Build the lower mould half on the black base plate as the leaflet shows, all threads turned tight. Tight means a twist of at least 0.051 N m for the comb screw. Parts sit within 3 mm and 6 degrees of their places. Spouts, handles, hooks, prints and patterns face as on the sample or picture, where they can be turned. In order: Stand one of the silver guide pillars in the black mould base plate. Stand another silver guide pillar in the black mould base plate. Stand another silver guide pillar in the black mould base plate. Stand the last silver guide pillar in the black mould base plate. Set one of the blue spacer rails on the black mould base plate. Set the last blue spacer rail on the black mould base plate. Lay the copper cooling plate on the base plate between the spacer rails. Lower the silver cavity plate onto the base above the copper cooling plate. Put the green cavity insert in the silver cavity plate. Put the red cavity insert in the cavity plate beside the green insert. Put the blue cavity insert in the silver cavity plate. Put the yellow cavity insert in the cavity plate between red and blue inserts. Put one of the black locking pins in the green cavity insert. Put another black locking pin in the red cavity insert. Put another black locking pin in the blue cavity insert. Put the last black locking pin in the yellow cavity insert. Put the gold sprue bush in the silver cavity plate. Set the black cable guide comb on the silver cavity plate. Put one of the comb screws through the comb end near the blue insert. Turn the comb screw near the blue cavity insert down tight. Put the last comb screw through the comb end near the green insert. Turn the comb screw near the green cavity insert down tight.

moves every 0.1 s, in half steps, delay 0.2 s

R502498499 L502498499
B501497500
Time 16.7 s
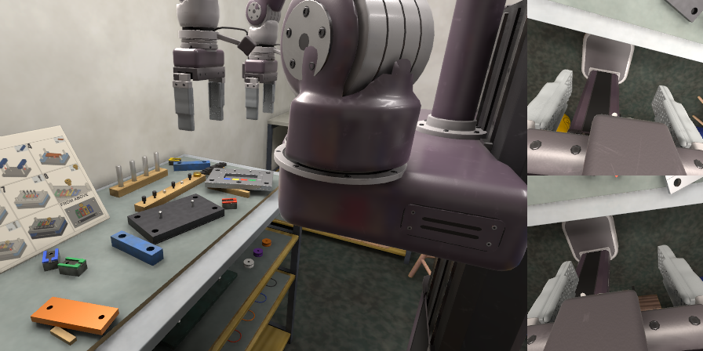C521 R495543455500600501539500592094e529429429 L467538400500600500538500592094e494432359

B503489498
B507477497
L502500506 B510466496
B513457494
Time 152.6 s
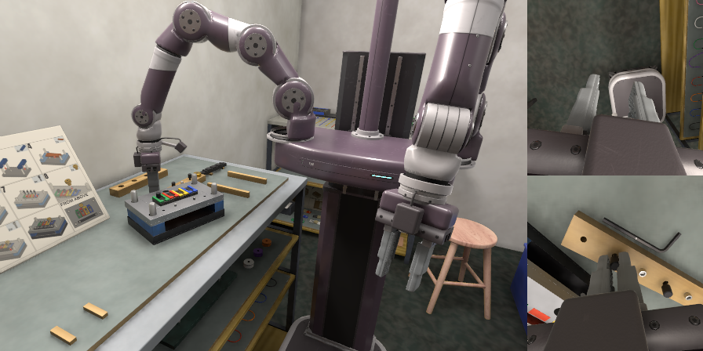C521 R417605471499600500473500596010e454489469 L549585349485598484429501570036e577469388

R511424492
R520422478500498498500
R536440453500492498500
R553464431500490498500
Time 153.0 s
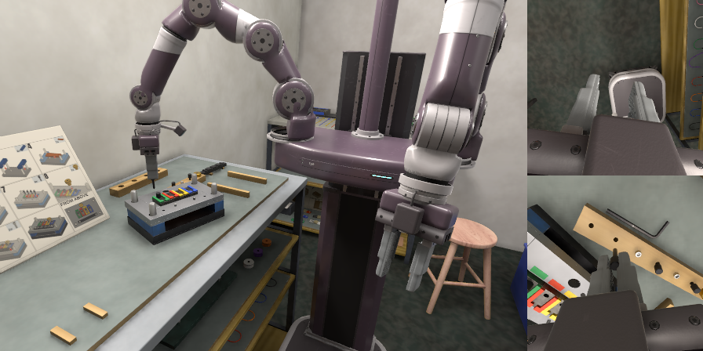C521 R417592471499600500473500596010e461479468 L549585349485598484429501570036e577469388

R561484422500488498500
R559496424500488498500
R546504441498492498500
R532506462498496500500
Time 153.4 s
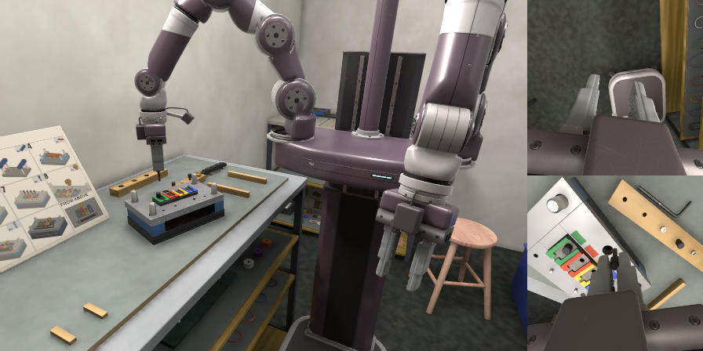C521 R427583457499600501467499594010e471471461 L550585348485598484429501570036e577469388

R517506483
hold
hold
hold
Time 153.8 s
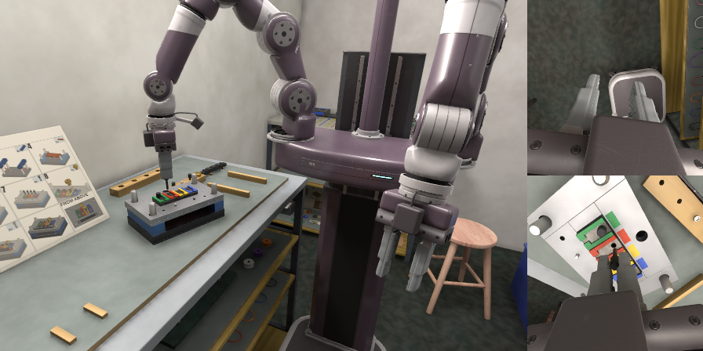C521 R434584448499600500463499593010e474470456 L550585348485598484429501570036e577469388

R504506499498498500500
R504514499498498502500
R502518502
R502518502
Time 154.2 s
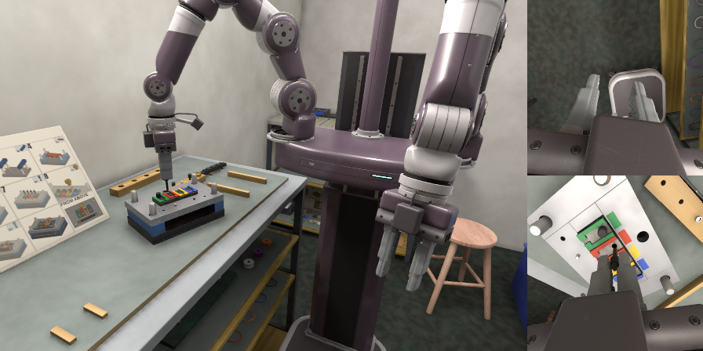C521 R434585448500600499462500593010e473470456 L550585348485598484429501570036e577469388

R502522502
R502526500
R502528502
R502528502
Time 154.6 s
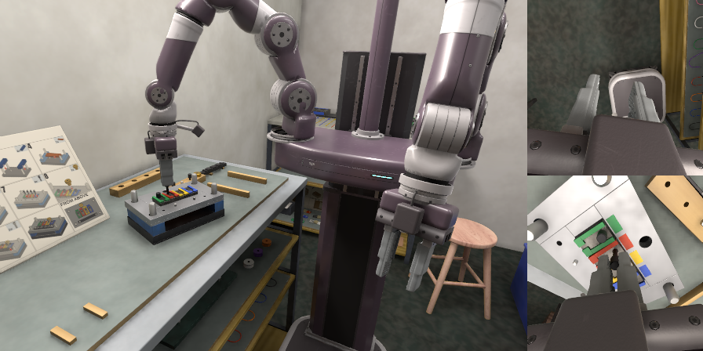C521 R434589448499600499462500593010e470473456 L550585348485598484429501570036e577469388

R502526502
R502522502
R502516502
hold
